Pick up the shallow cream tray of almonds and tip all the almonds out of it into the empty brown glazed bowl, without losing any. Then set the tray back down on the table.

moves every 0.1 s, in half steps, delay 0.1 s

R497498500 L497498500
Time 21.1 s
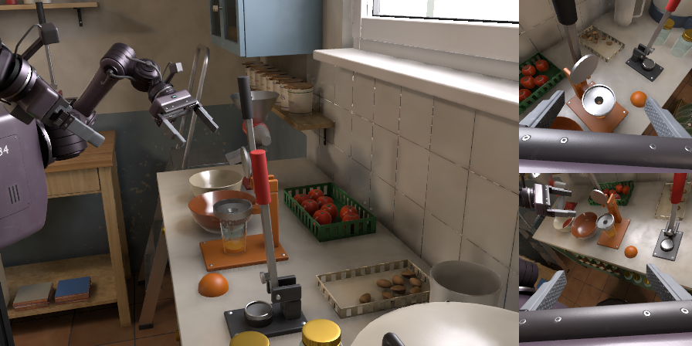C519 R424548458539565565565530430110e347542371 L462578547564565459442506419110e364576606

R497496500 L497494500
R496486498e500488500 L497486500e501486502
R496472498e499474498 L496474498e500474500
R494460499e500462500 L496460498e500462500
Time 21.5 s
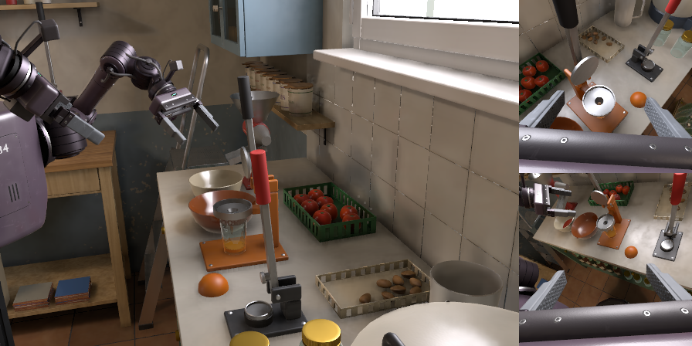C519 R425546458539565565565530430110e347541371 L462576547564565459442506419110e364575606

R496454501e501458502 L496452501e504456502
R497450500e502456503 L497450500e507456502
R497456500e501458502 L497454500e506458501
R497460500e502460499 L497458500e503458500
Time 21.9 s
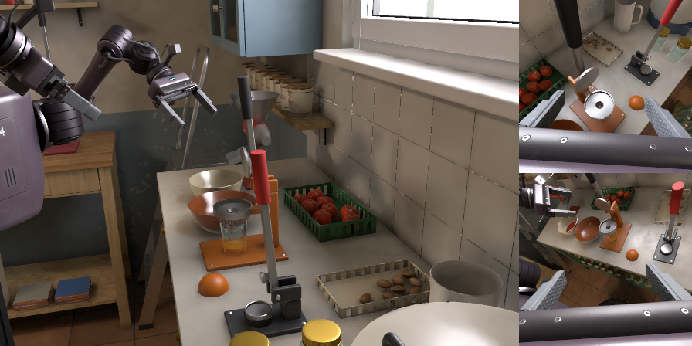C519 R425536458539565565565530430110e347532371 L462566547564565459442506419110e365566606

R496460498e502460499 L496458498e500458500
R496456498e500458500 L496456498e501456502
R494458499e500460500 L496458498e501458502
R496460501e500462500 L496460498e503460500
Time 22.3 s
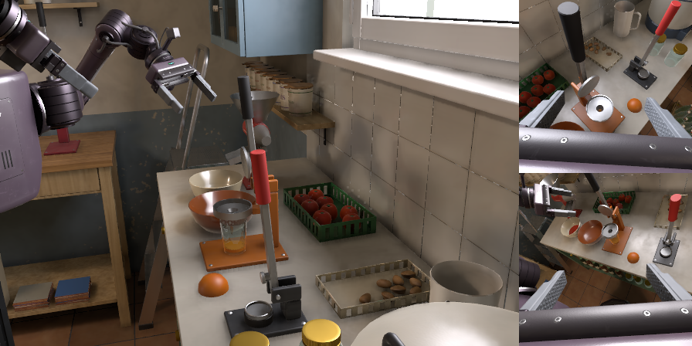C519 R424526458539565565565530430110e347520371 L462556547564565459442506419110e365554606

R497464500e502464499 L497462500e500462500
R497460500e502462499 L497460500e500460500
R496458498e500460500 L497456500e503458500
R496458498e500460500 L496458498e503460500
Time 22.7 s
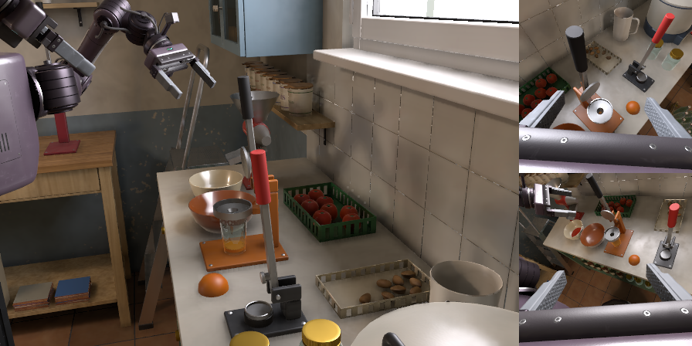C519 R425518458539565565565530431110e347514371 L462548547564565459442506419110e365548606

R496458498e500460500 L496458498e501460502
R494462499e500462500 L497460500e500462500
R496470501e500466497 L497468500e497466500
R497480500e499476496 L496480498e496474498
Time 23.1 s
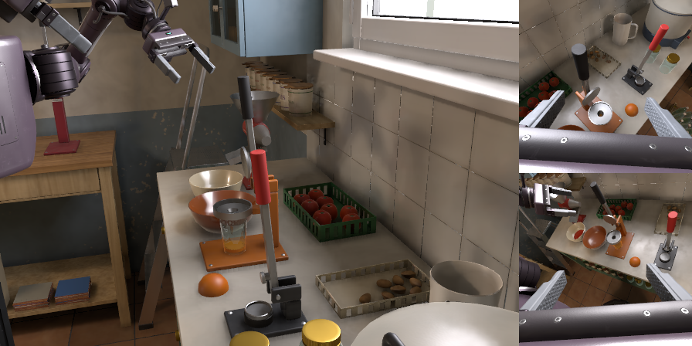C519 R424510458539566565565530430110e347505371 L462540547564565459442506419110e365539606

hold
hold
hold
hold
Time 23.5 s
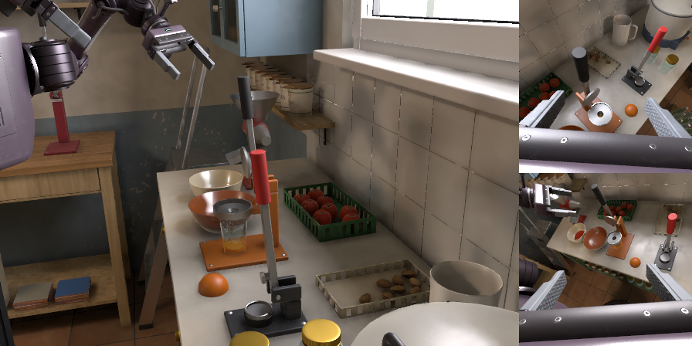C519 R425508458539565565565530431110e347502371 L462538547564565459442506419110e364536606

L494490492501502502483
L493484478504506502466
L501484449505512504500
L511488426508514507460e564436511
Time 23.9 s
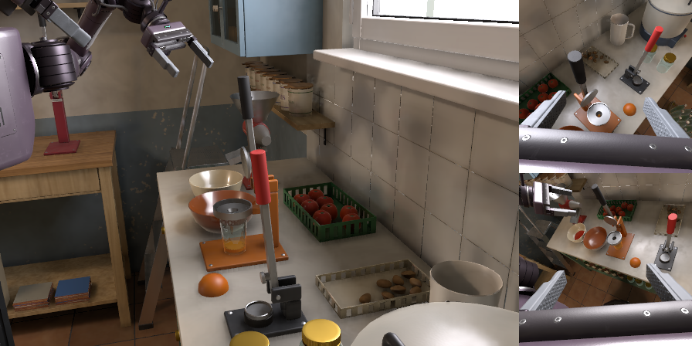C519 R424508458539565565565530430110e347502371 L462536544562567458439507421099e366534606

L524504413508514507467e579436507
L534524410506510505464
L544540416505506504500
L547550426504502502476
